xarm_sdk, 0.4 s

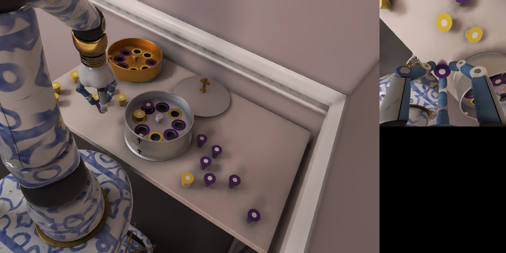R 323 152 93, 1 1 -100, 43 -90 -1, 29, tips 0 -24 147, 19 11 146, -19 11 146. Base. Camera -44 -277 664, 60 23 -77, 51 -85 14
arm.set_servo_cartesian([323.1, 151.6, 93.5, -179.7, -0.6, 25.5])
arm.set_gripper_position(172)
arm.move_thumb(0.0, -23.6, 146.6)
arm.move_index(19.0, 10.7, 146.4)
arm.move_middle(-18.6, 11.0, 146.4)
base.move(0.0, 0.0, 0.0)

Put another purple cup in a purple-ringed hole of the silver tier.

arm.set_servo_cartesian([329.1, 84.1, 144.8, -180.0, -0.4, 25.4])
arm.set_gripper_position(83)
arm.move_thumb(0.0, -18.7, 145.1)
arm.move_index(12.8, 6.7, 143.8)
arm.move_middle(-11.9, 6.8, 143.9)
